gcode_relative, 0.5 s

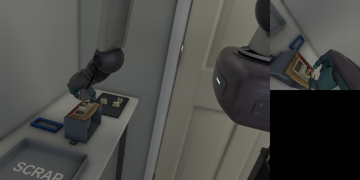R 524 -66 131, 0 -48 -88, 100 -2 1, 16, tips 15 25 124, 15 69 126, 6 43 72, -10 40 64, -22 40 58. Base. Camera 223 472 465, 22 -88 -42, -95 -29 12

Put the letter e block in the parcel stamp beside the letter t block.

G91 G1 X-8.8 Y-60.0 Z-11.6 A0.1 B0.1 C-19.5 S16.2
M100 (middle) 0.3 -0.2 1.3
M100 (ring) 0.0 0.0 1.0
M100 (little) 0.6 -0.5 1.1
